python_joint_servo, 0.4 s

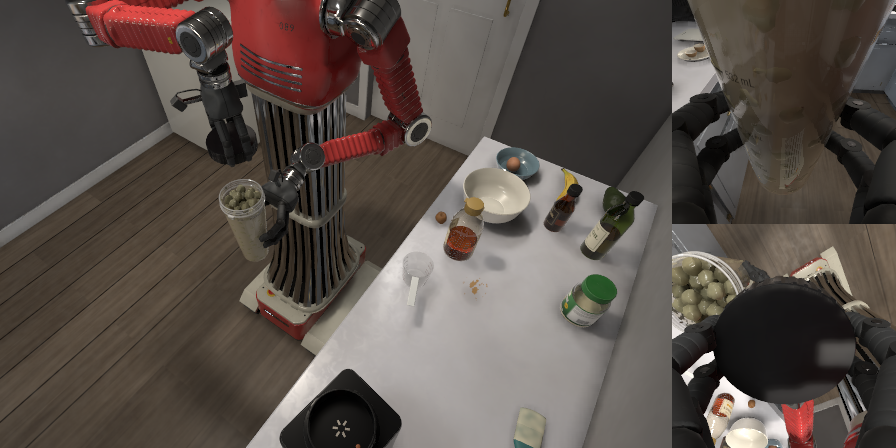R joints 92 -1 -81 95 93 -99 -146, 368 121 383, 0 0 -100, -47 -88 0, 89, tips 19 -53 147, 18 52 147, -18 54 147, -18 -53 147. L joints -26 13 -19 128 135 35 -41, 427 194 187, 97 4 -25, 4 -100 0, 67, tips 18 42 146, 18 -41 146, -18 -39 146, -18 40 146. Torso joints 694. Camera 813 714 975, -51 -37 -78, -58 81 0
right.servo_j([1.609, -0.026, -1.409, 1.650, 1.623, -1.730, -2.545])
right.gripper.move(0.089)
right.move_thumb(0.019, -0.053, 0.147)
right.move_index(0.018, 0.052, 0.147)
right.move_middle(-0.018, 0.054, 0.147)
right.move_ring(-0.018, -0.053, 0.147)
left.servo_j([-0.446, 0.235, -0.336, 2.232, 2.365, 0.608, -0.716])
left.gripper.move(0.067)
left.move_thumb(0.018, 0.042, 0.146)
left.move_index(0.018, -0.041, 0.146)
left.move_middle(-0.018, -0.039, 0.146)
left.move_ring(-0.018, 0.040, 0.146)
torso.move(0.694)

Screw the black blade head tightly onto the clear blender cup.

right.servo_j([1.610, -0.025, -1.408, 1.653, 1.624, -1.730, -2.543])
right.gripper.move(0.074)
right.move_thumb(0.018, -0.021, 0.143)
right.move_index(0.022, 0.004, 0.138)
right.move_middle(-0.014, 0.003, 0.138)
right.move_ring(-0.014, -0.003, 0.138)
left.servo_j([-0.448, 0.235, -0.336, 2.236, 2.364, 0.608, -0.717])
left.gripper.move(0.053)
left.move_thumb(0.018, 0.009, 0.138)
left.move_index(0.018, 0.009, 0.128)
left.move_middle(-0.018, 0.010, 0.128)
left.move_ring(-0.018, -0.010, 0.127)
